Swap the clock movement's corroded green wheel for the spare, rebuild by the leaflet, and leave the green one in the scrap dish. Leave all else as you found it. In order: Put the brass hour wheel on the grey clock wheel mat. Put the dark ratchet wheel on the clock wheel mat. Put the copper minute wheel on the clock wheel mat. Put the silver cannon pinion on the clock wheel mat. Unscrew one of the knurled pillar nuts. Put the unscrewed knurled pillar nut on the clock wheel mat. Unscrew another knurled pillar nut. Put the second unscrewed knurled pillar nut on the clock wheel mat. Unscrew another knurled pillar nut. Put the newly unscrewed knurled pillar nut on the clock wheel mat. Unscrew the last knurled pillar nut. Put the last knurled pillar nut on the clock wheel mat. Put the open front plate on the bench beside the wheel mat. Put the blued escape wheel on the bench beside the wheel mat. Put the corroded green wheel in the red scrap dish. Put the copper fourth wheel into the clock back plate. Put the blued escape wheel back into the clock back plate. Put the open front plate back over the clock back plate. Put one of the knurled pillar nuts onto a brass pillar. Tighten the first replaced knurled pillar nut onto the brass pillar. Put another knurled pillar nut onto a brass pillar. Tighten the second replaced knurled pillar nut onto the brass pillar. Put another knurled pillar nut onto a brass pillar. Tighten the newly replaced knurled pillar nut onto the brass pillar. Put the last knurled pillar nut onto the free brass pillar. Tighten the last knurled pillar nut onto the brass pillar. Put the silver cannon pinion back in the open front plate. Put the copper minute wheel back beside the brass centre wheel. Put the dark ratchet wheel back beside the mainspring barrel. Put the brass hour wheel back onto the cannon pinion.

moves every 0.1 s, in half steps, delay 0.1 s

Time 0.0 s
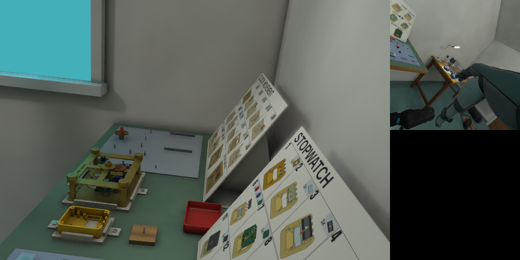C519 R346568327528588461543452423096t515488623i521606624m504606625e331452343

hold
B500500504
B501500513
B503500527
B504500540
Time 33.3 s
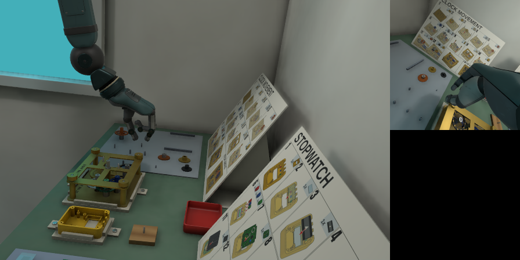C519 R470581455507599515600495492006t515531624i516562626m506543574e413447443

R446502415482498503500
R453504425484498502500
R467514447488500501500
R483522470494500502500
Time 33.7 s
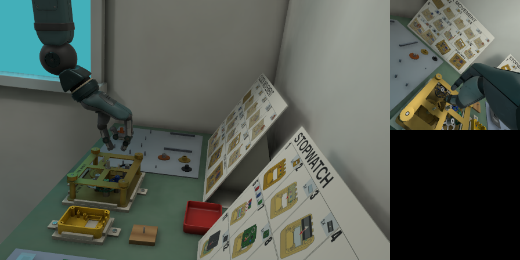C519 R459581437506600502600494495006t515531624i516562626m506543574e412443434

R495516486
hold
hold
hold
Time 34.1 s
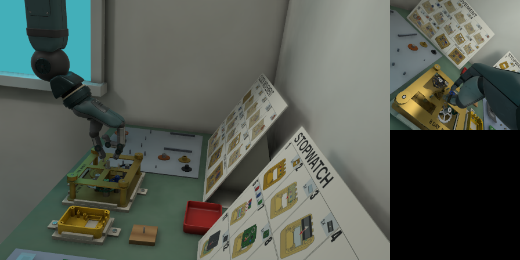C519 R457584433505600500600495495006t515531624i516562626m506543574e413446431

hold
hold
hold
R499510498
R499520498
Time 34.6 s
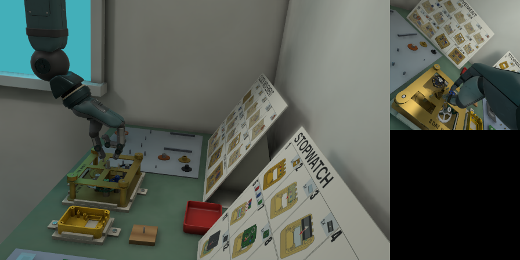C519 R457584433505600500600495495006t515531624i516562626m506543574e413446431

R500522500
R500516500
R500510500
hold
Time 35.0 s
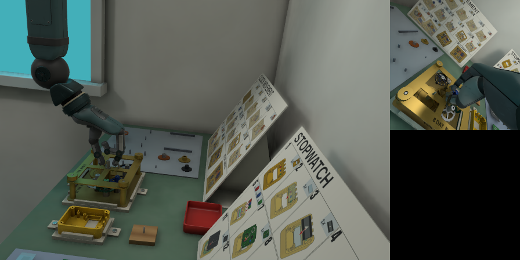C519 R457589432505600500600495495006t515531624i516562626m506543574e415449431

R500500500
Rt500505500i500494500
hold
Rt500505500i501494500
Rt500505500i501494500
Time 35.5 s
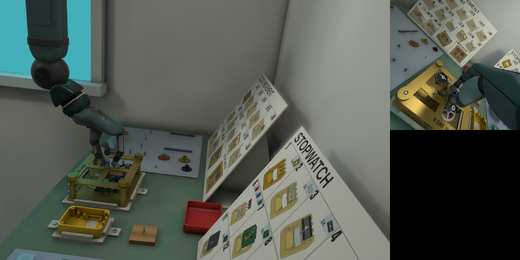C519 R457589432505600500600495495001t515535625i516558626m506543574e416450431

Rt500501500i501494500
Rt500504499i500495498
Rt501508497i501492496m500500497
Rt501510497
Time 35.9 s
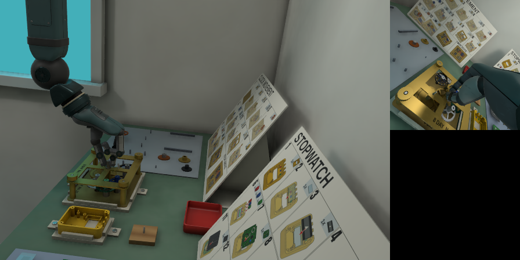C519 R457589432505600500600495495000t515535625i516554626m506543574e415450431

Rm500500497
Rt501508497m500500497
Rm500500497
Rm500500497
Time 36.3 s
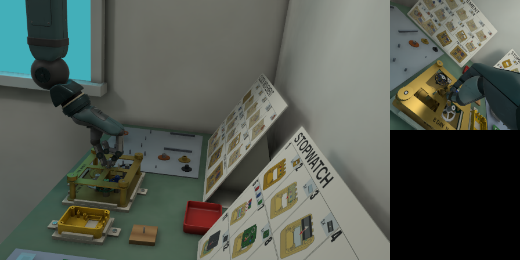C519 R457589432505600500600495495000t515537624i516555625m506544571e416450431

hold
Rm500500497
hold
R500498500
R500488500m500500497
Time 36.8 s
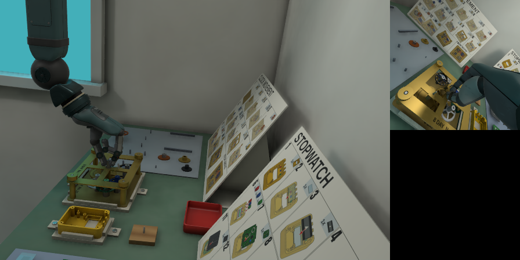C519 R457589432505600500600495495000t515537624i516555625m506544566e416450431

R500476500
R500468500
R502466503m500501498
R512462513500496500500
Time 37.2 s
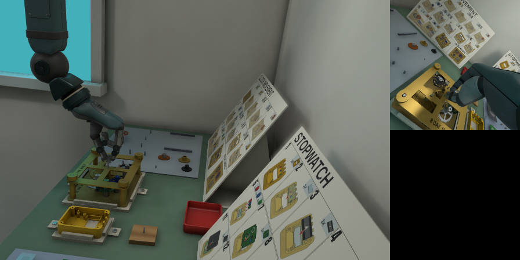C519 R457584432505600500600495495000t515537624i516555625m507544564e413446431

R527460527500492500500
R548470549500488500500
R566484571500484500500
R575494579500484500500
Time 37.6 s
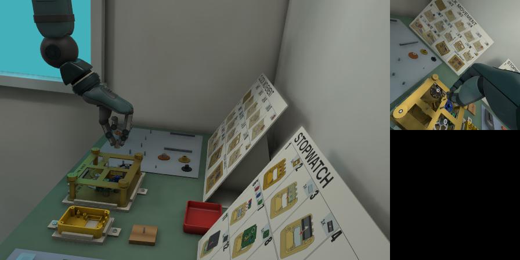C519 R461577437505600500600495499000t515537624i516555625m507545562e410440435

R574498582500484500500
R574502582500484500500
R574506582502486499500
R569524579502488499500
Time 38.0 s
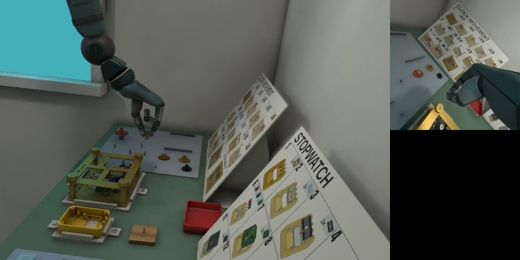C519 R479576456505600500599495513000t515537624i516555625m507545562e412445444

R561546567502490499500
R539572544502494499500
R515590521
R502584506
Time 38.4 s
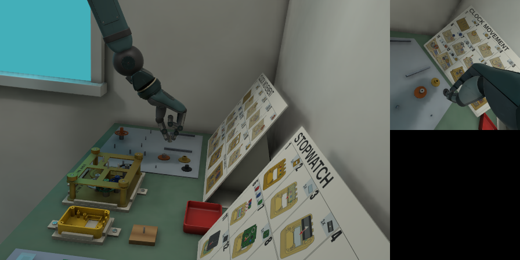C519 R491583469504600501598495519000t515537624i516555625m507545562e418458451

R500566500
R499542498
R499524498t501505498i501494498
R499512498t500502500i500498500
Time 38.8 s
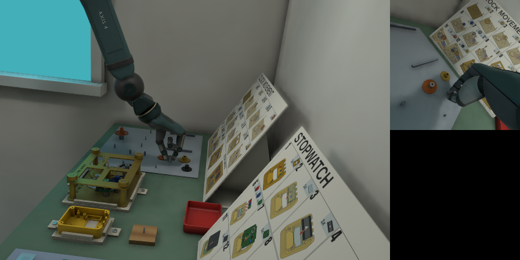C519 R492600471505600501598495520000t515537624i516555625m507545562e422471452

R499504498t500499500i500501500
Rt500497500i500503500
Rt500495500i500504500
Ri499504500
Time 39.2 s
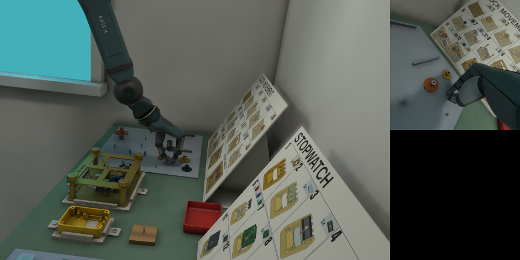C519 R492602470505600501598495520001t515535624i516557626m507545562e422473452

Rt500498500i499504500m500499503
Rm500499504
Rm500499508
Rm500500505
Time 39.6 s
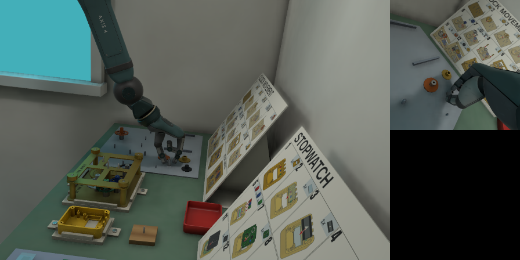C519 R492602470505600501598495520006t515532624i515561626m507544564e422473452

Rt500499500m500500503
Rm500500502
hold
R500498500m500500502
R500488500m500500502
R500474500m499500502
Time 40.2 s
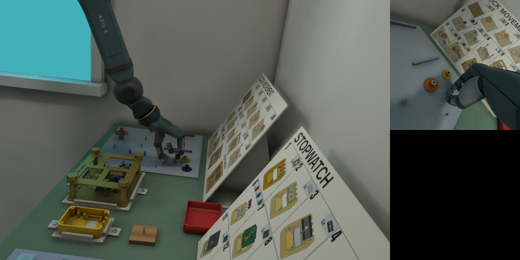C519 R492602470505600501598495520006t515531624i515562626m507543571e422472452

R499454498m499500502
R493436493t500494501i500506500m500500502
R479426478498502501500t500493501i500507500
R463430462500506503500t500494500
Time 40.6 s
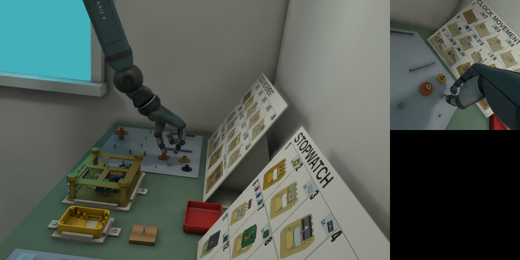C519 R491592470505600501598495520008t515530624i515563626m506543573e420464451

R447454447499508506500
R438480438499510506500
R440496437499510506500
R446504443499510506500
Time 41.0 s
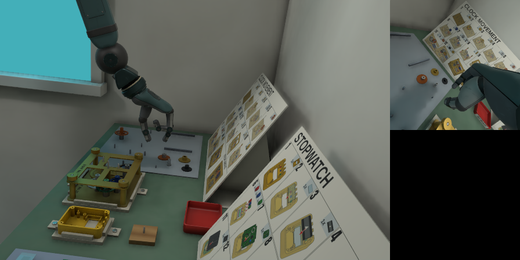C519 R481582459503600501599497514017t515525624i515569626m507543574e415450446

R465510461499508506500
R482516478
R493512490
hold
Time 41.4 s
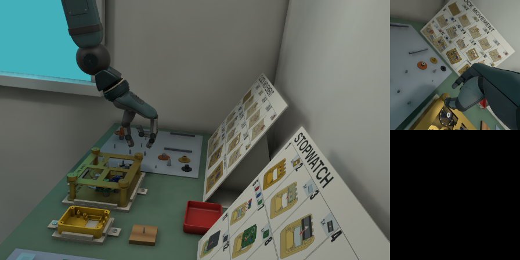C519 R472583451500600500600500509017t515524624i515569626m507543574e414448442

hold
hold
R502502499
hold
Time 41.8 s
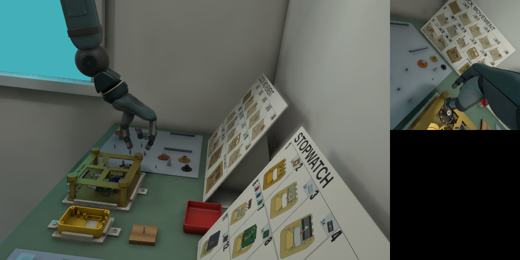C519 R472584450500600500600500509017t515524624i515569626m507543574e414448441

hold
hold
R500510500
R500522500
R500526500
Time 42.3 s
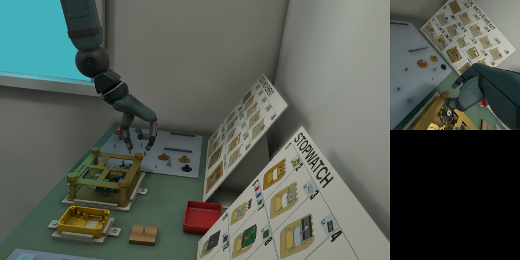C519 R472584450500600500600500509017t515524624i515569626m507543574e415449441

R497524500
R487514499
R475504503
R472500515500496500500
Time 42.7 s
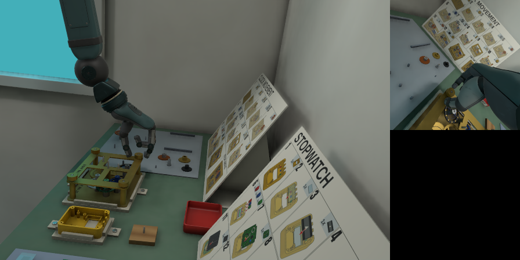C519 R471590450500600500600500509017t515524624i515569626m507543574e417453442

R482500526500494500500
R522500521i501493499
R560500508i501492498
R548500488500504500500i500498499
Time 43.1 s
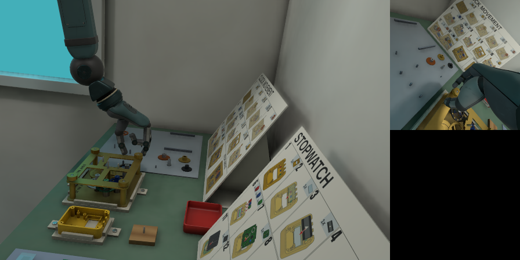C519 R470590454500600500599500511018t515524624i515571626m507543574e417453444

R515500469500506500500
R508498463500508500500i499501501
R509498464500508497500t494506499
R478498476t494509499
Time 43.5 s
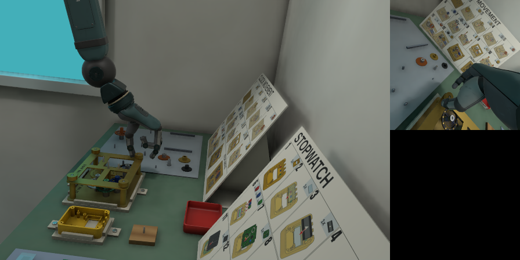C519 R476590449499600500600501507024t519517625i515569625m507543574e418454441

R443498492500500500500t496510499
R452498512500496500500t500503500
R484500529500492500500t501499500
R492502537498492501500t502497500
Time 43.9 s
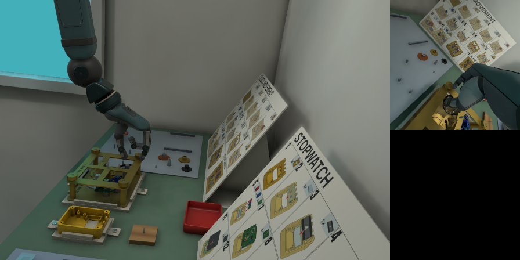C519 R468589447501600500600499506015t513527624i514570626m507543574e417452440

R491502539501492502500
R523502528i502492498
R557500511i502490498
R548500488500502500500i501497499
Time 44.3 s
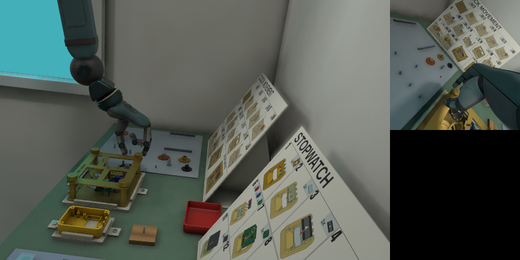C519 R470590454500600500599500511018t515524624i515571626m507543574e417453444

R516500471500506500500i500501500
R508498463500508500500t497504500
R510498463500508500500t494506500i499501501
R478500476t494509499
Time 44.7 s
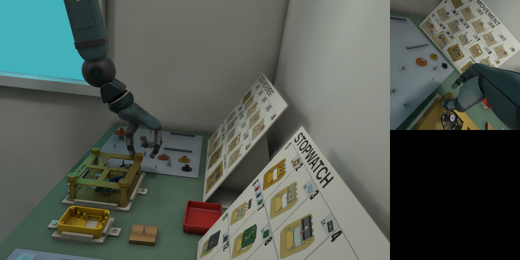C519 R476590449499600500600501507023t519518625i516569625m507543574e418454441

R441500493499500498500t498509499
R451498513499496498500t500502500
R484500529500494500500t501499500
R494502536500492500500t502498500
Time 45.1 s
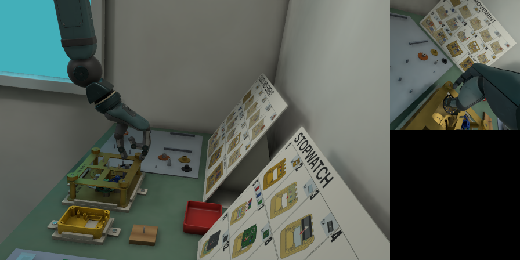C519 R469590446500600500600500506015t513526624i515569626m507543574e417452440

R491502539500492500500t501498500i502495499
R521500529i502492499
R557500511i502490498
R548502488500504503500i500497499
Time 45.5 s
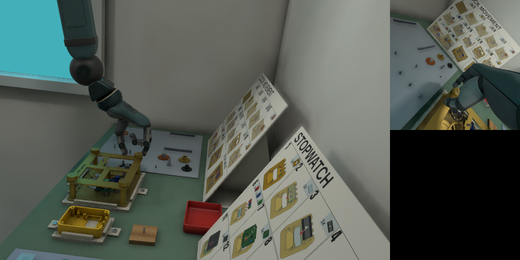C519 R470590454501600500599499511017t515525624i515571626m507543574e417453444

R516500471500506500500i499500500
R509498464499508498500i499502501
R510498463500508500500t494506499
R478500474t494509498
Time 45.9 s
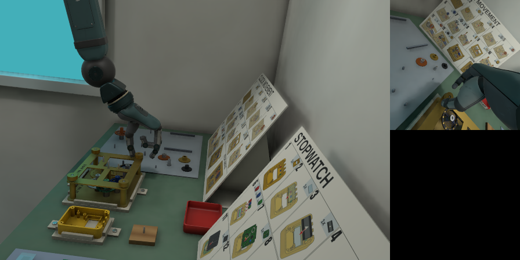C519 R476590449500600500600500507023t519517625i515569625m507543574e418454441

R441500493499500498500t497509499
R452498515499496498500t500502500
R482500530500494500500t501499501
R494502536500492500500t502498500
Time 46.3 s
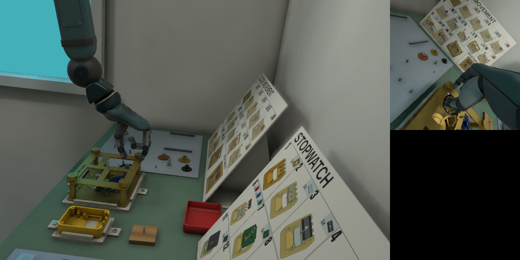C519 R468589447500600500600500507015t513527624i514571626m507543574e417452440

R491502539498492501500i502494499
R521500529t501499500i502491499
R557500511i502490498
R548500488500504500500i500497499
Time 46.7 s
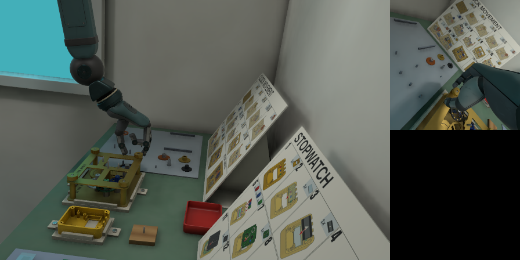C519 R470590454500600500599500511017t515525624i515570626m507543574e417453444

R516500471500508500500i500501500
R509498464500508500500
R510500463499506498500t494506499
R478500474499504498500t494509498
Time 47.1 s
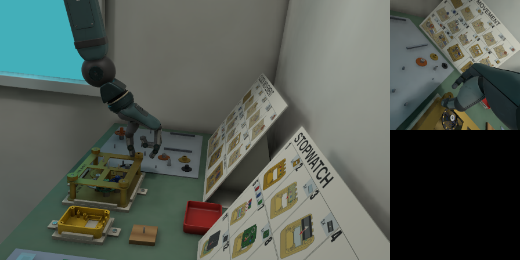C519 R476590449499600500600501507023t519518625i516568625m507543574e418454441

R441500493t497509498
R451498513500498500500t500502500
R484500529500494500500t501499500
R494502536500492500500t502498501
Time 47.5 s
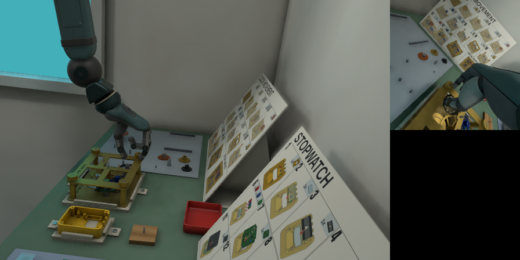C519 R468590447500600500600500506015t513527624i515571625m507543574e417452440

R491502539500492500500
R521500529i502491499
R557500511i501490499
R548500488500502503500i500497500
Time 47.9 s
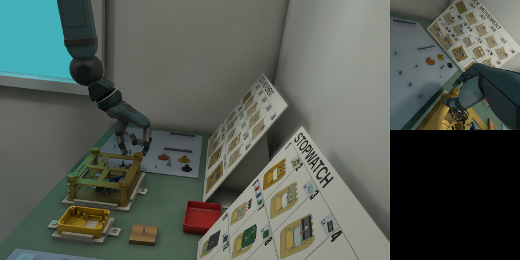C519 R470590454501600500599499511017t515525624i515571625m507543574e417453444

R516500471500506500500i499501500
R509498464500508497500t497503499
R509500464500508500500t494506499
R480500475500504500500t494509498
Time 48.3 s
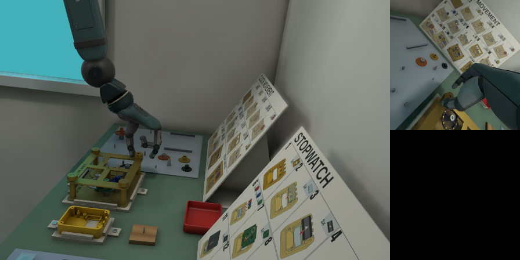C519 R475590450500600500600500508022t520519625i515568625m507543574e418454441

R443498492t497508498
R451498513499496498500t499502500
R482500530500492500500t501499500
R494502536500492500500t502498501i501499500
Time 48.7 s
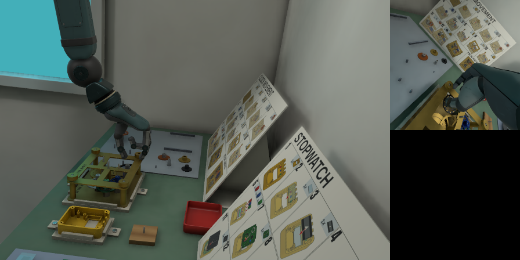C519 R468589447500600500600500506015t513527623i514570625m507543574e417452440

R491502539501492502500i502494500
R521500529i502491499
R557500511i501490499
R548502488500502500500i500497499
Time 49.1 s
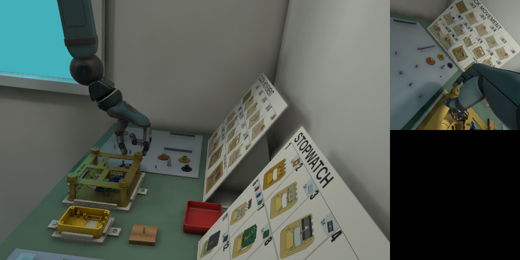C519 R470590454500600500599500511017t515525624i515571626m507543574e417453444

R516500471500506500500i500501500
R509498464500508500500
R516498464499508498500t494505499
R517500476t493508498
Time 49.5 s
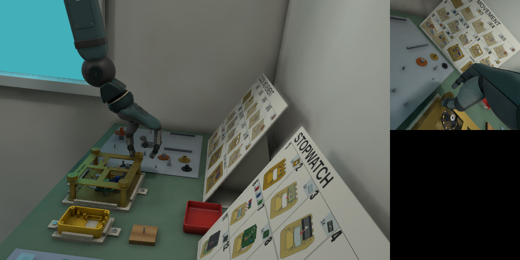C519 R475590449499600500600501507023t520518625i516568625m507543574e418454441

R509500491t496510498
R500500500500500500500t499505499
Rt501500500
R493500497t502498501
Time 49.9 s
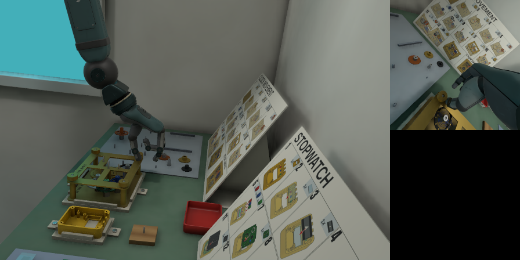C519 R478590446500600500600500506015t513526624i516569625m507543574e418455439

R462500498
R434498501
R452498515500496500500
R485502531500494500500
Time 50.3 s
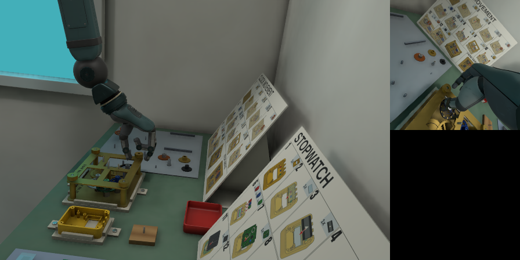C519 R470590446500600500600500505016t515525624i516569625m507543574e417452439

R494502536500492500500
R491502539498492501500i501494500
R523500528i502491499
R557500511i501489499
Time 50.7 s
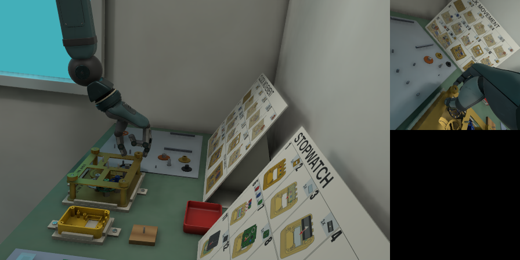C519 R468590451501600500600499510020t515525624i514577626m507543574e416452443

R548500488500504500500i500496500
R516500471500506500500i500501500
R509498464500508500500
R511500465502508499500t495506499i500502500
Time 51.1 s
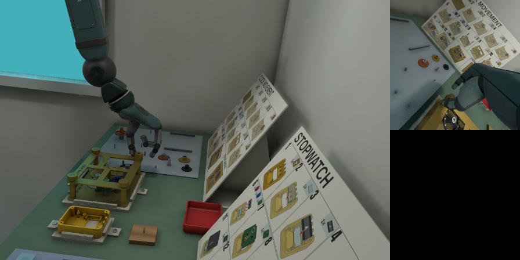C519 R475590451499600500600501509021t519519625i515567625m507543574e417454442

R478500476t495508498
R441500493499500498500t498507499
R452498512499496498500t500501500
R484500529500494500500
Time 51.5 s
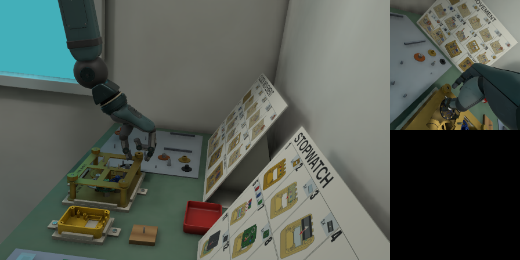C519 R470590446500600500600500505016t514526624i515569625m507543574e417453439

R494502536501492502500
R492502540498492501500t501499500i501494499
R521500529498494501500i502491499
R557500511i502490499
